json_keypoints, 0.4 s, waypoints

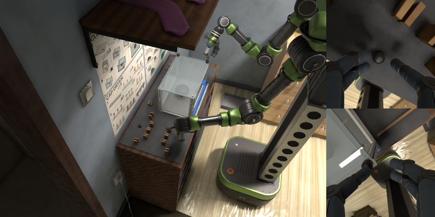R 517 -196 1070, 0 0 -100, -50 -87 0, 30, tips 0 -24 146, 12 23 147, -12 23 147. L 544 344 838, -1 0 -100, 50 -87 0, 32, tips 0 25 145, 12 -24 147, -12 -24 147. Base. Camera 327 1165 2105, 24 -60 -76, -93 -36 0
{"right": {"points": [517.3, -195.3, 1190.4, 529.1, -173.9, 1070.3, 504.2, -217.2, 1070.5], "thumb": [0.0, -24.2, 145.6], "index": [11.5, 22.9, 146.6], "middle": [-11.5, 22.9, 146.6]}, "left": {"points": [545.3, 344.4, 957.6, 557.3, 321.8, 837.5, 531.5, 366.4, 837.6], "thumb": [0.0, 24.8, 145.0], "index": [11.5, -23.7, 146.6], "middle": [-11.5, -23.9, 146.5]}, "base": [0.0, 0.0, 0.000]}

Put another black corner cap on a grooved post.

{"right": {"points": [517.0, -195.4, 1190.5, 528.9, -173.9, 1070.3, 503.8, -217.5, 1070.6], "thumb": [0.0, -24.8, 146.3], "index": [11.5, 23.0, 146.5], "middle": [-11.5, 22.8, 146.6]}, "left": {"points": [544.4, 345.0, 946.0, 556.7, 322.5, 825.9, 530.9, 367.2, 826.0], "index": [11.5, -23.8, 146.6]}, "base": [0.0, 0.2, 0.000]}
